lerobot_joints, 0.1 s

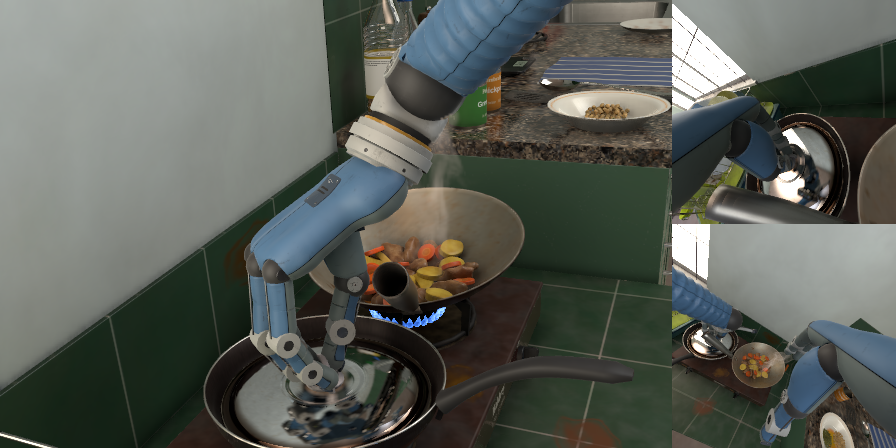R joints 153 50 40 127 -95 -57 71, 589 -285 471, 0 0 -100, 100 0 0, 154, tips 26 -17 196, 37 167 199, 7 168 200, -22 168 194. L joints 97 -19 20 46 -67 -60 103, 837 40 102, -8 8 -99, -72 -70 1, 0, tips 27 -61 197, 37 -85 199, 7 -87 199, -22 -83 194. Torso joints 289. Camera 492 677 551, 41 -83 -38, -91 -41 -7
{"right_j1.pos": 152.9, "right_j2.pos": 50.4, "right_j3.pos": 39.6, "right_j4.pos": 127.1, "right_j5.pos": -95.0, "right_j6.pos": -56.7, "right_j7.pos": 71.0, "right_grip.pos": 100, "right_thumb_x.pos": 26.3, "right_thumb_y.pos": -17.3, "right_thumb_z.pos": 196.4, "right_index_x.pos": 37.1, "right_index_y.pos": 167.0, "right_index_z.pos": 198.5, "right_middle_x.pos": 7.0, "right_middle_y.pos": 167.8, "right_middle_z.pos": 199.6, "right_ring_x.pos": -22.1, "right_ring_y.pos": 168.4, "right_ring_z.pos": 193.7, "left_j1.pos": 97.0, "left_j2.pos": -18.9, "left_j3.pos": 20.5, "left_j4.pos": 46.3, "left_j5.pos": -67.0, "left_j6.pos": -60.1, "left_j7.pos": 103.1, "left_grip.pos": 0, "left_thumb_x.pos": 26.7, "left_thumb_y.pos": -60.7, "left_thumb_z.pos": 197.3, "left_index_x.pos": 36.8, "left_index_y.pos": -85.5, "left_index_z.pos": 199.4, "left_middle_x.pos": 7.5, "left_middle_y.pos": -86.8, "left_middle_z.pos": 199.4, "left_ring_x.pos": -21.8, "left_ring_y.pos": -82.7, "left_ring_z.pos": 193.9, "t1.pos": 289.3}

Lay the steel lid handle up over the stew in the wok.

{"right_j1.pos": 153.0, "right_j2.pos": 50.4, "right_j3.pos": 39.7, "right_j4.pos": 127.0, "right_j5.pos": -94.7, "right_j6.pos": -56.8, "right_j7.pos": 70.8, "right_grip.pos": 100, "right_thumb_x.pos": 26.3, "right_thumb_y.pos": -17.3, "right_thumb_z.pos": 196.4, "right_index_x.pos": 37.1, "right_index_y.pos": 167.0, "right_index_z.pos": 198.5, "right_middle_x.pos": 7.0, "right_middle_y.pos": 167.8, "right_middle_z.pos": 199.6, "right_ring_x.pos": -22.1, "right_ring_y.pos": 168.4, "right_ring_z.pos": 193.7, "left_j1.pos": 98.8, "left_j2.pos": -18.5, "left_j3.pos": 21.0, "left_j4.pos": 48.6, "left_j5.pos": -67.7, "left_j6.pos": -59.6, "left_j7.pos": 103.9, "left_grip.pos": 0, "left_thumb_x.pos": 29.6, "left_thumb_y.pos": -85.6, "left_thumb_z.pos": 188.4, "left_index_x.pos": 36.1, "left_index_y.pos": -71.7, "left_index_z.pos": 194.2, "left_middle_x.pos": 7.9, "left_middle_y.pos": -79.2, "left_middle_z.pos": 196.2, "left_ring_x.pos": -21.9, "left_ring_y.pos": -83.4, "left_ring_z.pos": 193.9, "t1.pos": 287.3}
